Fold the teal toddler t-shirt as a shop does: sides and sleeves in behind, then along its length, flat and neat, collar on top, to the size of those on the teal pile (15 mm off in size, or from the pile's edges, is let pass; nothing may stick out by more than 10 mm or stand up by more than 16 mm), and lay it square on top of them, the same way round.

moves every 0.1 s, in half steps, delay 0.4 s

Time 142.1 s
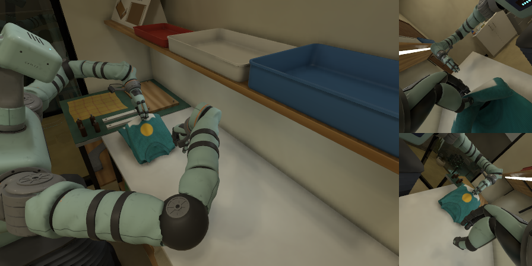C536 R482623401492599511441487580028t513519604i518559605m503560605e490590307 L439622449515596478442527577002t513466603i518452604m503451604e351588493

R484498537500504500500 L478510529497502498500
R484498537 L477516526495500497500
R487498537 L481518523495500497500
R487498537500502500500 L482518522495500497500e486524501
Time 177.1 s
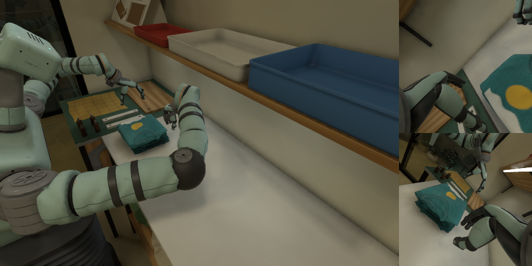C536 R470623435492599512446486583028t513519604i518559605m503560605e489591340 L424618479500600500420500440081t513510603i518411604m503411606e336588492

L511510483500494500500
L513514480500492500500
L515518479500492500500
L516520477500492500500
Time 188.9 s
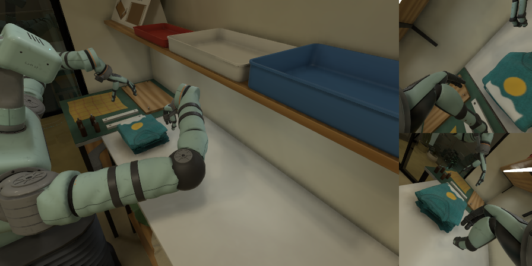C536 R470623435492599512446486583028t513519604i518559605m503560605e489591340 L416615478500600500421500439081t513511603i518411604m503410606e328583489

L522530490
L521530492
L517530492501498498500
L514530492
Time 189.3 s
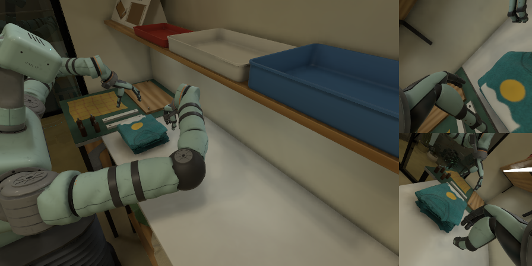C536 R470623435492599512446486583028t513519604i518559605m503560605e489591340 L421621476500600500421500438081t513511603i518411604m503410606e335588492

L511530493
L508528495
L505524496500500500500
L504522498
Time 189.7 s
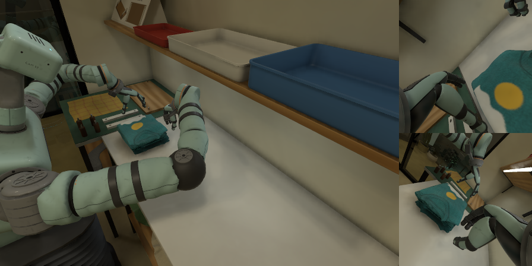C536 R470623435492599512446486583028t513519604i518559605m503560605e489591340 L425628475500600500422500437081t513511603i518411604m503410606e339593493

L502520497
L502518497
L501516498
L501514498
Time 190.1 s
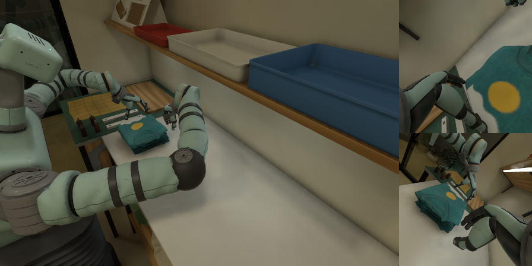C536 R470623435492599512446486583028t513519604i518559605m503560605e489591340 L427635474500600500422500437081t513511603i518411604m503410606e341597493

L499510497
L499508497
L499506497
hold
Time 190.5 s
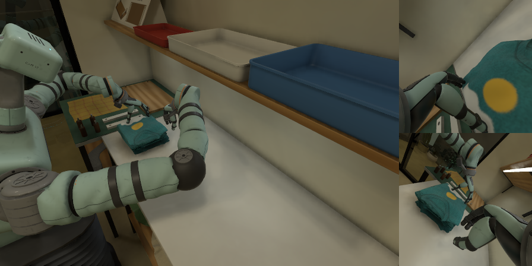C536 R470623435492599512446486583028t513519604i518559605m503560605e489591340 L427640474500600500422500437081t513511603i518411604m503410606e342601493

hold
hold
Lm500501499
Lm500501500
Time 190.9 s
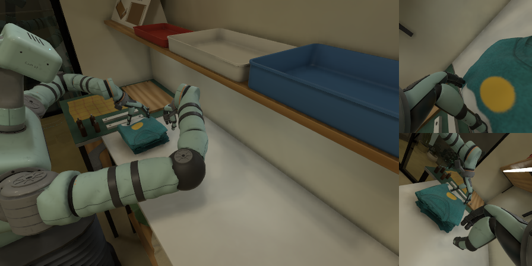C536 R470623435492599512446486583028t513519604i518559605m503560605e489591340 L427641474500600500422500437081t513511603i518411604m503410605e342602493

Lt500499501m500501500
Li500502500
Li500503501
Lt501498501i500504501
Li500505502
Li500506502
Li500507502
Li500507501
Li500507501
Li500507501
hold
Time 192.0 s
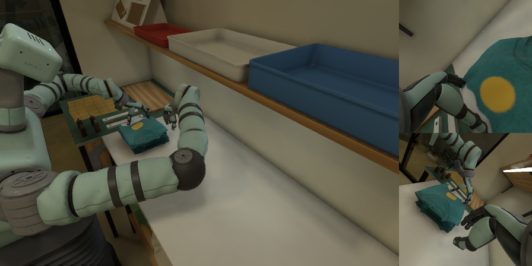C536 R470623435492599512446486583028t513519604i518559605m503560605e489591340 L427641474500600500422500437081t513511603i518413605m503411605e342602493

Lt500498501i500507502m500499500
L499496497i500508502
L499490497i500508502
L497484498i500507501
L497478498
L498478496t500501500i500502500
L496480495i500492499
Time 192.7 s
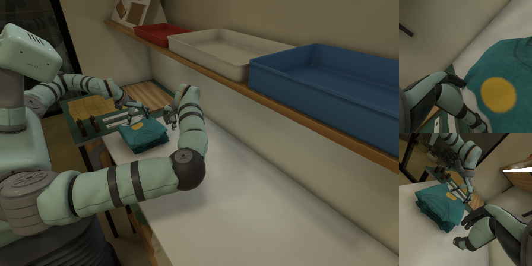C536 R470623435492599512446486583028t513519604i518559605m503560605e489591340 L428640474500600500422500437081t513510603i517420606m503410605e342602493

L494484494i500487498
L491490492500498500500i500488498
L484494488500496500500
L477494484500496500500
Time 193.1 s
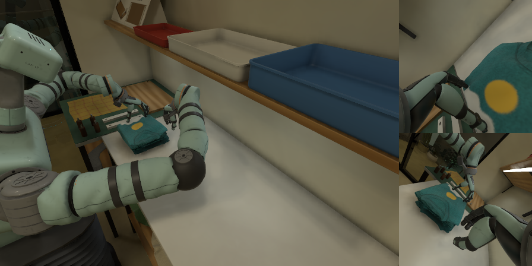C536 R470623435492599512446486583028t513519604i518559605m503560605e489591340 L427637474500600500422500437080t513510604i517425607m503410605e342599493

L476494483500496500500
L477496484
L486500489
L493504493
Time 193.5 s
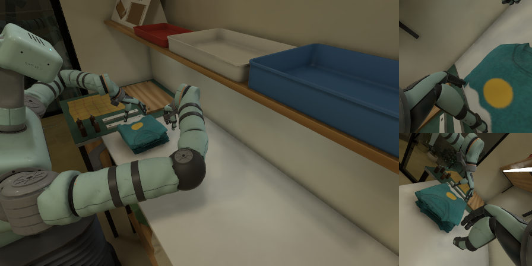C536 R470623435492599512446486583028t513519604i518559605m503560605e489591340 L424635472500600500424500436081t513510603i517413605m503410605e340597493

L496508495
L498512496
L498514496
L499516497e504524500
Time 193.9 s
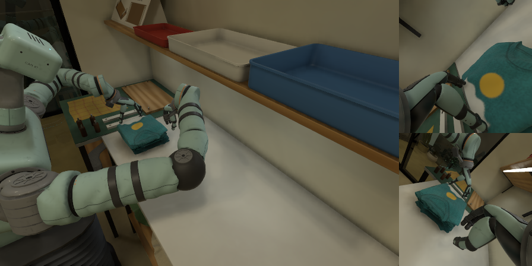C536 R470623435492599512446486583028t513519604i518559605m503560605e489591340 L421636470500600500424500435081t513510603i517413605m503410605e338596493

L499514497500498500500
L498510499
Li500497499
L499500497
